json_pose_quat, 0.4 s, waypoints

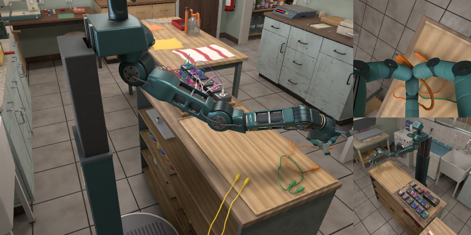R 691 -374 1030, 45 -4 -89, -89 10 -45, 4, tips 0 -10 134, 9 5 137, -9 5 137. Base. Camera -186 -919 1717, 35 76 -54, 91 -41 1
{"arm": {"position": [0.691, -0.374, 1.030], "rotation": [0.158, -0.650, 0.723, -0.172], "gripper": 0.004, "thumb": [0.000, -0.010, 0.134], "index": [0.009, 0.005, 0.137], "middle": [-0.009, 0.005, 0.137]}, "base": [0.000, 0.000, 0.000]}

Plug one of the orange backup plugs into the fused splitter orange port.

{"arm": {"position": [0.690, -0.375, 1.086], "gripper": 0.000, "index": [0.002, 0.001, 0.133], "middle": [-0.002, 0.001, 0.132]}, "base": [0.000, 0.000, 0.001]}
